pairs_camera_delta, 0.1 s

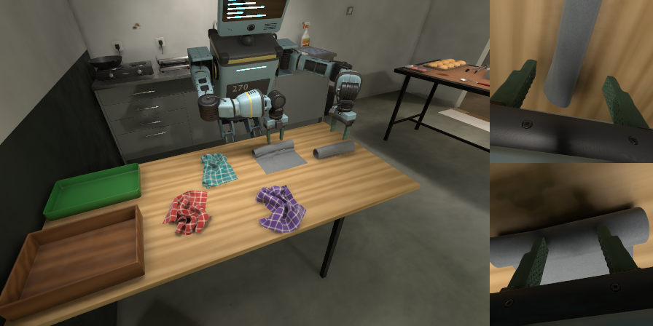R 155 -124 1205, 4 81 58, 94 -23 25, 60. L 454 -145 1134, 3 81 59, -35 -55 76, 80. Base. Camera 681, -4 -81 -59

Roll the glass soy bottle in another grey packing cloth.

R: position x=+0 y=+2 z=+1 | base forward=+0 left=+0 turn_left=+0.0
